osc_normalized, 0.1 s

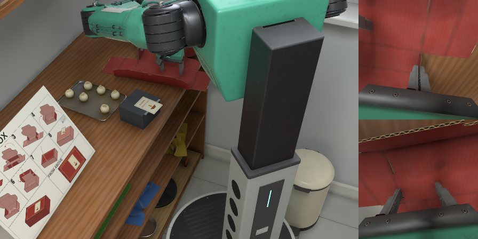R 561 62 835, 17 -13 -98, 59 81 0, 75. L 715 151 874, 6 -4 -100, 60 80 0, 2. Base. Camera -883 567 1999, 68 -25 -69, -35 -94 -1

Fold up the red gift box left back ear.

[0.000, 0.000, 0.000, 0.000, 0.000, 0.000, -0.36, -0.045, 0.033, 0.007, -0.031, -0.046, 0.004, 0.92, 0.000, 0.000, 0.000]
